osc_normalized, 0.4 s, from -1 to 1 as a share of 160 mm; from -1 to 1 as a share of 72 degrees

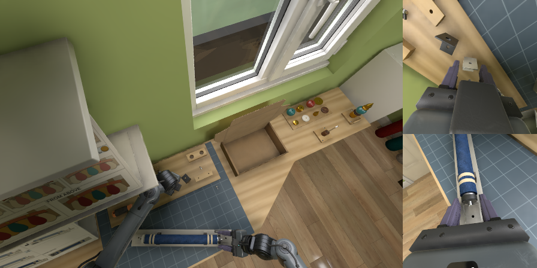R 56 -94 49, 0 72 -69, 100 -1 0, 46. L 296 138 59, 0 0 -100, -90 44 0, 49. Base. Head 0 69. Camera 216 0 988, 36 0 -93, 0 -100 0

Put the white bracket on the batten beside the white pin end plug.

[0.000, 0.000, 0.000, 0.000, 0.000, 0.000, 0.02, 0.000, 0.000, 0.000, 0.000, 0.000, 0.000, 0.44, 0.000, 0.000, 0.000, 0.000, 0.000]
